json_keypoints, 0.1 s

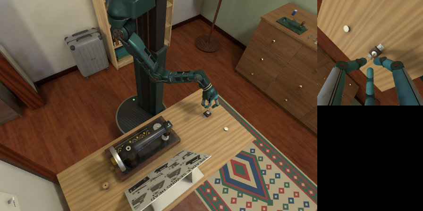R -95 550 114, -8 26 -96, -4 -96 -26, 21, tips 0 -19 152, 16 9 152, -16 9 153. Base. Camera 650 681 1113, -44 -33 -84, -63 78 3
{"arm": {"points": [-85.2, 517.9, 229.4, -94.5, 569.2, 119.4, -95.9, 529.9, 108.7], "thumb": [0.0, -18.7, 152.3], "index": [16.1, 9.3, 152.4], "middle": [-16.3, 9.4, 152.6]}, "base": [0.0, 0.0, 0.000]}

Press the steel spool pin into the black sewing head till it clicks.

{"arm": {"points": [-90.9, 533.0, 225.9, -96.5, 572.9, 111.0, -97.7, 532.6, 104.3], "thumb": [0.0, -19.1, 152.7], "index": [16.2, 9.2, 152.0], "middle": [-16.6, 9.0, 152.0]}, "base": [0.1, 0.0, 0.000]}
